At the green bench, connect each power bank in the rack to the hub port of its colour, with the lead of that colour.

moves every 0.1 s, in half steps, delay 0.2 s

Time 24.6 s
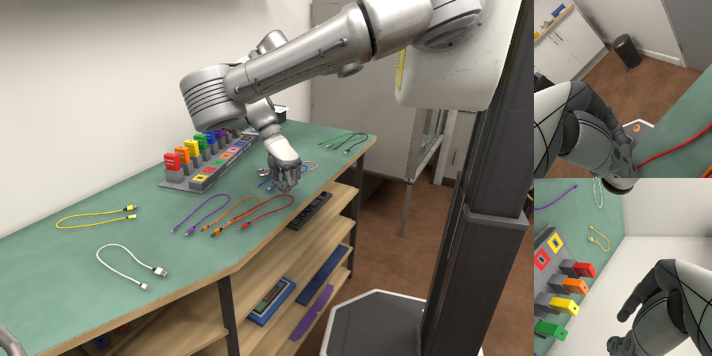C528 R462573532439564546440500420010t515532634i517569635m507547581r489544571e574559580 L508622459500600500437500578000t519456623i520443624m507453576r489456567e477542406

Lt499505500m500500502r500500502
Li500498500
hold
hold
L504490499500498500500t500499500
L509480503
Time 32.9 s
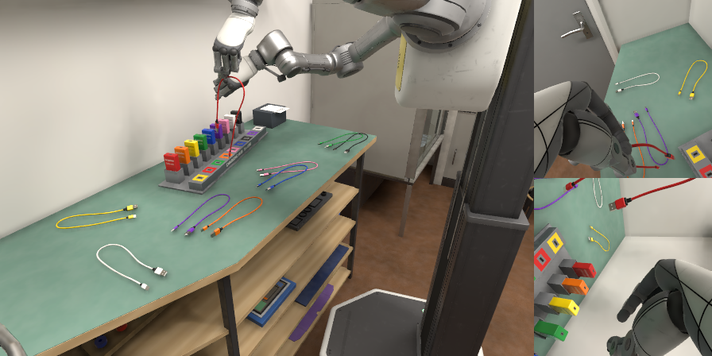C528 R462573532439564546440500420010t515532634i517569635m507547581r489544571e574559580 L474547477489595530539476589000t519452623i519442625m507452568r489453560e474475406

L460458513508534511500t505468479
L460466513508536511500t505468479
L460476513508536511500t505468479i507530477
L460484513510534511500t505468479
L460492515510534509500t505468479
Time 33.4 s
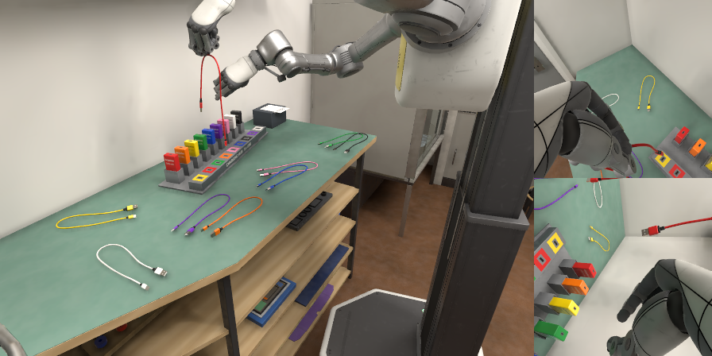C528 R462573532439564546440500420010t515532634i517569635m507547581r489544571e574559580 L463533482493592540568475569000t519452623i519442625m507452568r489453560e476469397

L460500515508536509500t505468479
L460504513508536511500t505468479
L460504515510534511500t505468479
L460506515510534509500t505468479
L460506515510536509500t505468479
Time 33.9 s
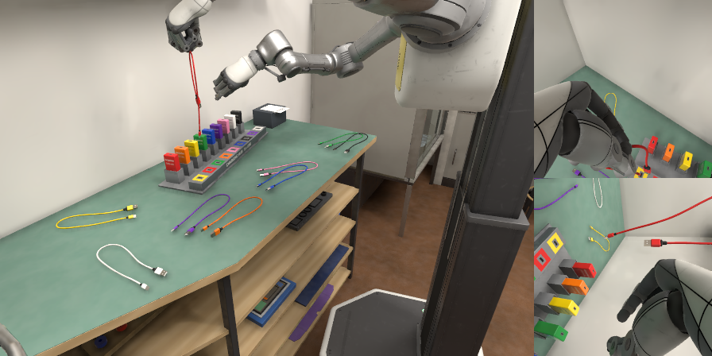C528 R462573532439564546440500420010t515532634i517569635m507547581r489544571e574559581 L450531487501588547591479537000t519452623i519442625m507452568r489453560e475472388

L460506513510536509500t505468479
L458506513510534509500t505468479
L458506515510534509500t505468479
R502500498 L460506517510534511500t505468479
R494500489 L462506516510534509500t505468479
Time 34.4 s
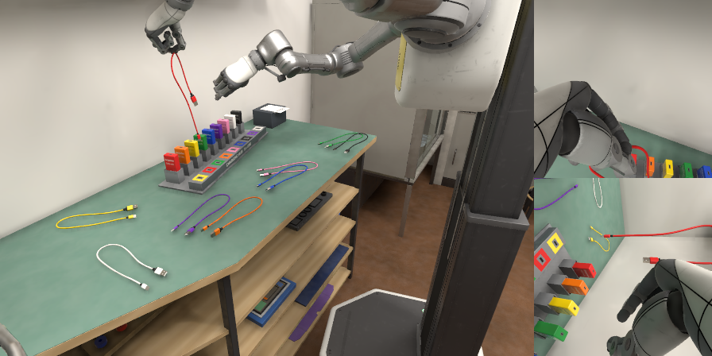C528 R462573532439564546440500420010t515532634i517569635m507547581r489544571e574559581 L440533492510585551599484506000t519452623i519442625m507452568r489453560e474480381

R486500476500498500500 L464504516507534507500t505468479
R475502458500496500500 L466504514507530507500t505468479
R462502443500494500500 L467506511509526507500t505468479
R452504427500492500500 L473506508509522507500t505468479
R446506416500490502500 L479502509507520505500t505468479
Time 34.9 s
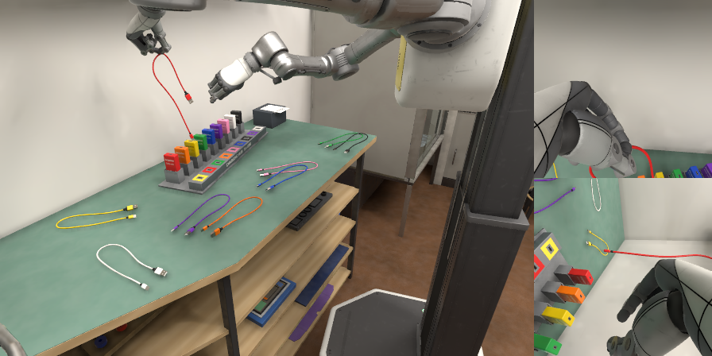C528 R457574525438564545442500419010t515532634i517569635m507547581r489544571e570560577 L428534497521583551596493471000t519452623i519442625m507452568r489453560e472491381

R445506412500490502500 L483500507505516505500t505468479
R446504416500490500500 L487500506503512504500t505468479
R451504425500490500500 L493500505503510504500t505468479
R459504436498492502500 L496500503502506502500t505468479
R472502454498494502500 Lt505468479
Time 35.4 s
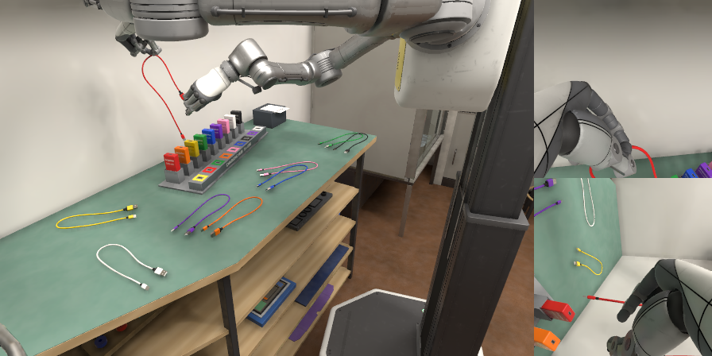C528 R441576503434564540449501414010t515532634i517569635m507547581r489544571e551562562 L422535499526582551590499456000t519452623i519442625m507452568r489453560e470500384

R483500472 Lt505468479
R494498487500498500500 L507496503500500502500t505468479
L505498503t505468479
Lt505468479
Lt505468479
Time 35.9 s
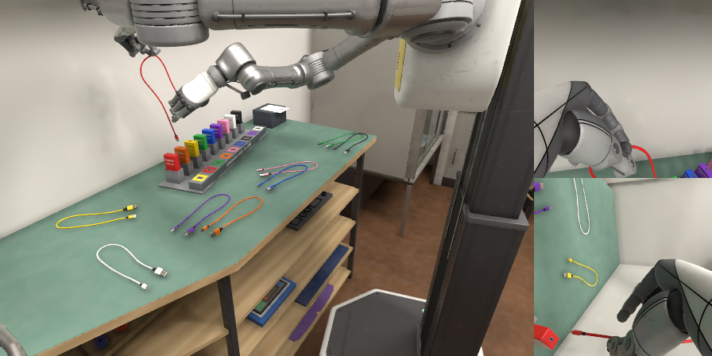C528 R435577493433564537452501412010t515532634i517569635m507547581r489544571e543561554 L422535499526582551589500454000t519452623i519442625m507452568r489453560e470502384

Lt505468479
Lt505468479
L506496501t505468479
R505496503 L507496503t505468479
Lt505468479
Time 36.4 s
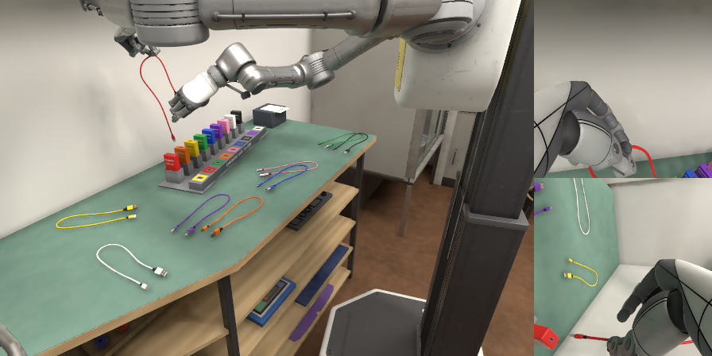C528 R435577493433564537452501412010t515532634i517569635m507547581r489544571e543561554 L421535499526582551589500454000t519452623i519442625m507452568r489453560e470502384

Lt505468479
Lt505468479
Lt505468479
Lt505468479
R502498500e508528474 Lt505468479
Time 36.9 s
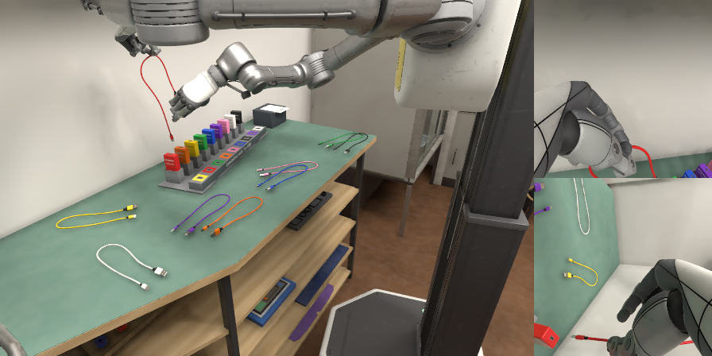C528 R435577494433564537452501412010t515532634i517569635m507547581r489544571e544561554 L422535500526582551589500454000t519452623i519442625m507452568r489453560e470502384

Re518556448 Lt505468479
Re520564434 Lt505468479
R504498499500500502500e518560426 Lt505468479
Re518554422 Lt505468479
Re510536438 Lt505468479
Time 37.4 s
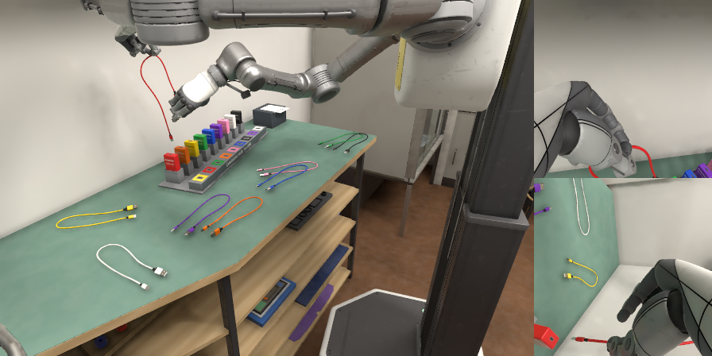C528 R435577494433565536453500412010t515532634i517569635m507547581r489544571e547571545 L422535500526582551589500454000t519452623i519442625m507452568r489453560e470502384

Lt505468479
Lt505468479
Lt505468479
Lt505468479
Lt505468479
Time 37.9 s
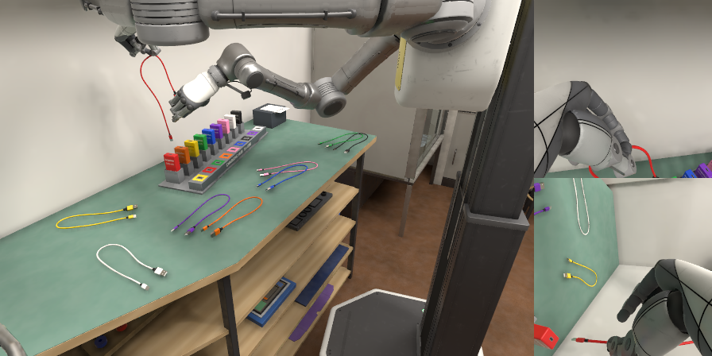C528 R435577494432564537453500412010t515532634i517569635m507547581r489544571e550579533 L422535499526582551589500454000t519452623i519442625m507452568r489453560e470502384

Lt505468479
Lt505468479
R502498502 Lt505468479
Lt505468479
Lt505468479
R503500504500496500500 Lt505468479
R503506506502490500500e496486527 Lt505468479
R500512510504482497500 Lt505468479
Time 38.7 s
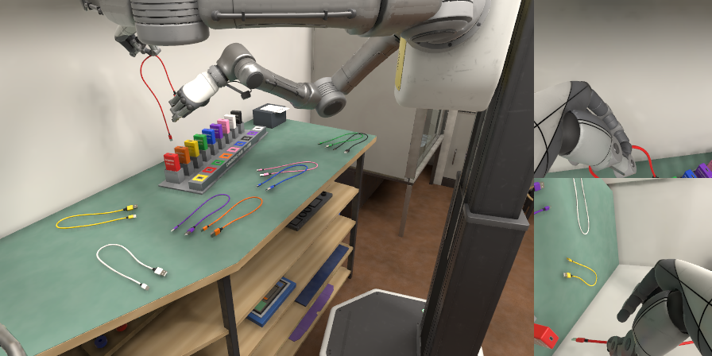C528 R435577494432564537452500412010t515532634i517569635m507547581r489544571e550579533 L422535500526582551589500454000t519452623i519442625m507452568r489453560e470502384

R498520514506474497500 Lt505468479
R499524518506468497500 Lt505468479
R497524521506464497500 Lt505468479
R497526519506464497500 Lt505468479
R495526519506464497500 Lt505468479
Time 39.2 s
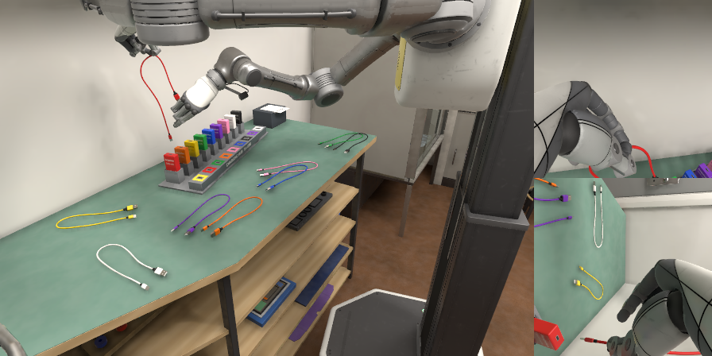C528 R434582496428564526470505405010t515532634i517569635m507547581r489544571e550574545 L422535500526582551589500454000t519452623i519442625m507452568r489453560e470502384

R493524517506468497500 Lt505468479
R488522516504474497500 Lt505468478
R482520511502482498500 Lt505468479
R474518504502490498500 Lt505468479
R478512502 Lt505468479
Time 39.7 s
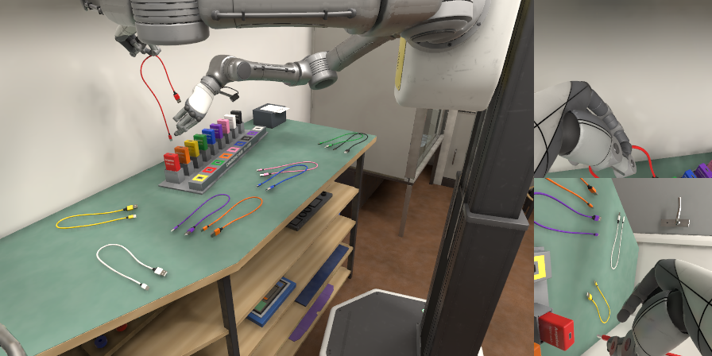C528 R431590501424565506502511401010t515532634i517569635m507547581r489544571e547562556 L422535500526582551589500454000t519452623i519442625m507452568r489453560e470502384

R486506498 Lt505468479
R494502499 Lt505468479
Lt505468479
Lt505468479
Lt505468479
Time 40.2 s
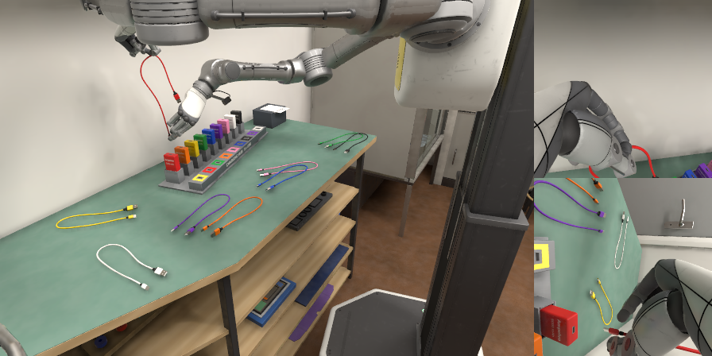C528 R426593501424565504505512401010t515532634i517569635m507547581r489544571e542559554 L422535500526582551589500454000t519452623i519442625m507452568r489453560e470501384

Lt505468478
R500500500500500498500 Lt505468478
R496500501499500496500 Lt505468479
R494500499499500496500 Lt505468479
R494500499499500496500 Lt505468479
R496500501501500496500 Lt505468479
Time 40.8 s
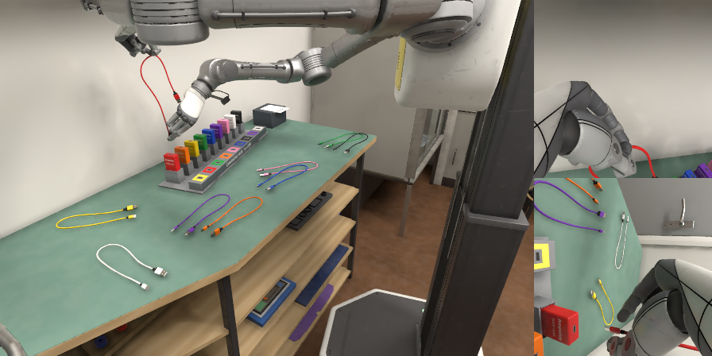C528 R425593501426567504505511401010t515532634i517569635m507547581r489544571e541558554 L422535500526582551589500454000t519452623i519442625m507452568r489453560e470501384

Lt505468479
Lt505468479
Lt505468479
Lt505468478
R504498499498502500500 Lt505468478
Ri500499500 Lt505468479
Rt501504500i500496500 Lt505468479
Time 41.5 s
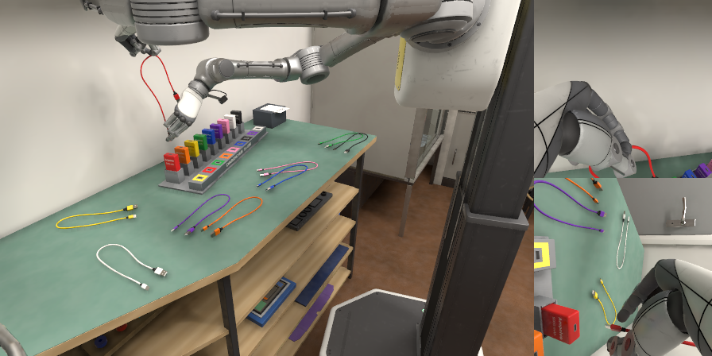C528 R424594501427568504505512401010t515532634i517569635m507547581r489544571e539557553 L422535500526582551589500454000t519452623i519442625m507452568r489453560e470501384

Ri500495500 Lt505468479
Rt501504500i501495500 Lt505468479
Rt501504500i501495500 Lt505468479
Ri501495500 Lt505468479
Rt500503500i500495500 Lt505468479
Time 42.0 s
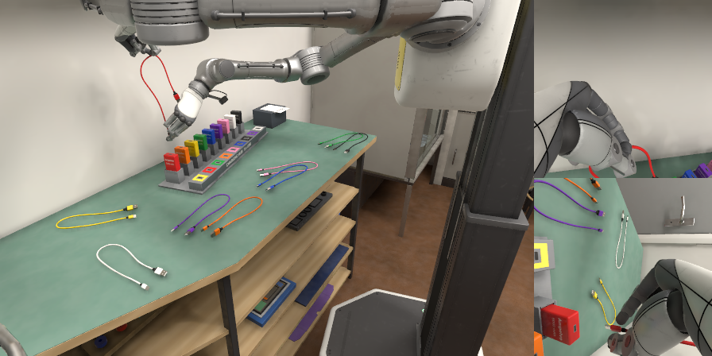C528 R424594501427568504504511401004t516535634i517564636m507547581r489544571e540557553 L422535500526582551589500454000t519452623i519442625m507452568r489453560e470501384

Rt500503500i500495500 Lt505468478
Rt500504501i500495500 Lt505468478
Rt500502500 Lt505468479
Rt501516493i503482492m500500498r500500498 Lt505468479
Rt503530485i506469483m500500496r500500497 Lt505468479
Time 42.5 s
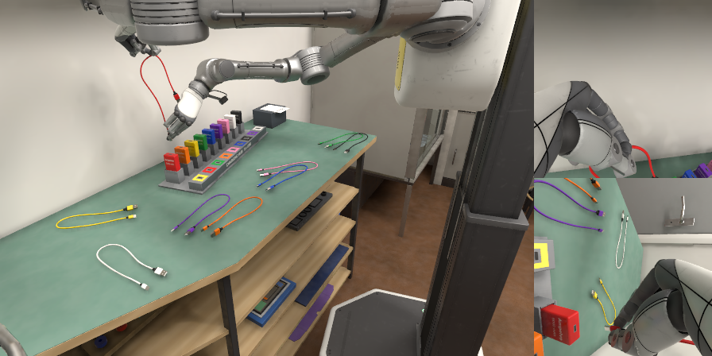C528 R424594501427568504504511401000t517539635i517559636m507547581r489544571e540557553 L422535500526582551589500454000t519452623i519442625m507452568r489453560e470501384

Rt505537480i508464478r500500497 Lt505468479
R502498500500502498500t505536481i508466479m500500497r500500497 Lt505468479
R500502500497506496500t504536481i507465478m500500497r500500497 L502502502t505468479
R498506502497512492500t505536482m500500497r500500497 L500508502t505468478
R497510505494518489500t504535482i508464478m500500497r500501497 L499512504t505468478
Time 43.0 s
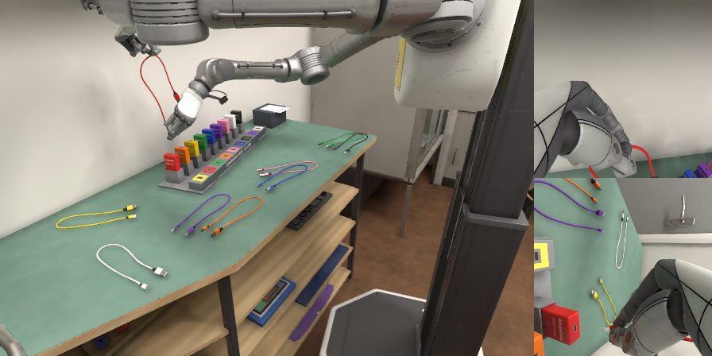C528 R424594501428569505504511401000t517541633i518556635m507547576r489544568e539557552 L422535500526582551589500454000t519452623i519442625m507452568r489453560e470501384

R494514503492522487500t504535481m500500497r500501497 L499514504t505468479
R494516503491526485500t504536481m500500497r500501497 L497516505t505468479
R494516503491530483500t504536481m500500497r500501497 L497518505t505468479
R492516503489530484500t504535482m500500497 L497520505t505468479
R493516505490528486500t504535482m500501497r500501499 L497518505t505468479
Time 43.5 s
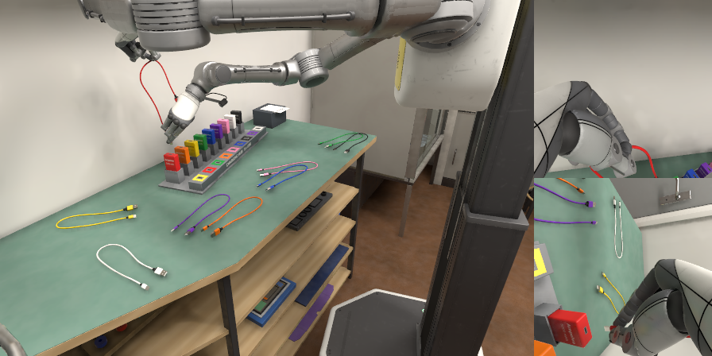C528 R422598502437577512487505401000t517541633i518556635m507547571r489545563e538558548 L420539501526582551589500454000t519452623i519442625m507452568r489453560e470504386

R494514503492524487500t504535482r500501499 L499514506t505468478
R498510502494518491500t504535481 L501510504t505468478
R500504502497510494500t504535481 L500506502t505468479
R502502502500506498500t504535482 Lt505468479
Rt504535482 Lt505468479
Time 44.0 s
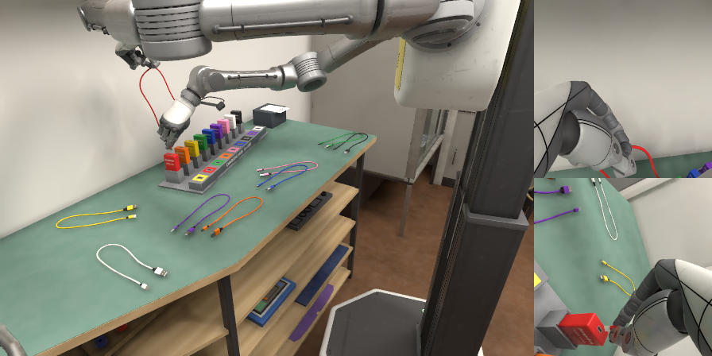C528 R420603503452586518465500406000t517541633i518556635m507548568r489546560e536560542 L419544502526582551589500454000t519452623i519442625m507452568r489453560e470507388

Rt504535482 L504498501t505468479
Rt504535482 Lt505468479
Rt504535482 Lt505468478
Rt504535482 Lt505468478
R502500500496500501500t504535482 Lt505468479
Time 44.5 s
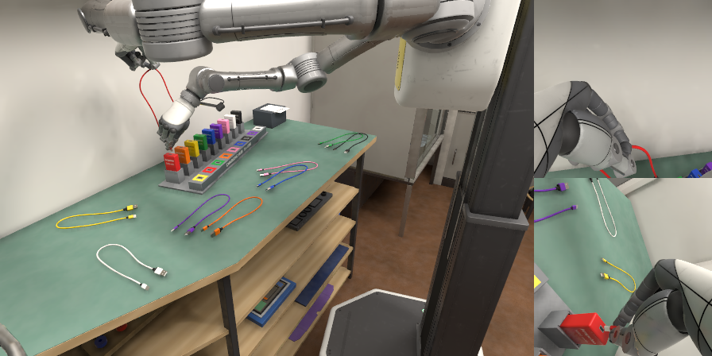C528 R420604503454587519462500408000t517541633i518556635m507548568r489547560e535560541 L419544502526582551589500454000t519452623i519442625m507452568r489453560e470507388

R502506502482500503500t504535482 L504504499t505468479
R500512502474500504500t504535482 L502508500t505468479
R501510504484500503500t504535482 L500506502t505468479
R498502502t504535482 L500502502t505468479
R498500502t504535482 L500500500t505468478
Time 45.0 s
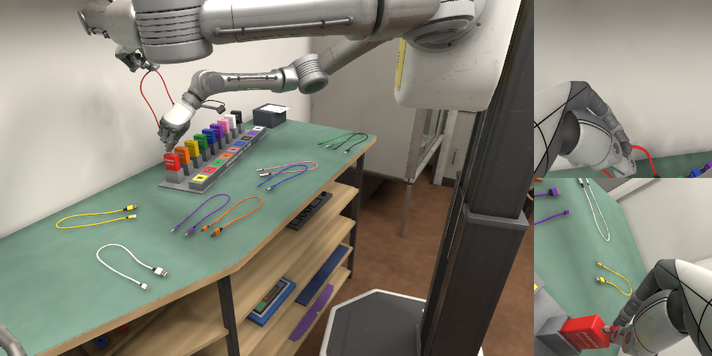C528 R420605503452587510462489408000t517541633i518556635m507548568r489547560e537562542 L418546502526582551589500454000t519452623i519442625m507452568r489453560e470508388

R498498500t504535482 L500498500t505468478
R498498502t504535482 L500498502t505468479
R498500502500500502500t504535482 L500498502t505468479
R502500502501498508500t504535482 Lt505468479
R504500499505496515500t504535482 Lt505468479
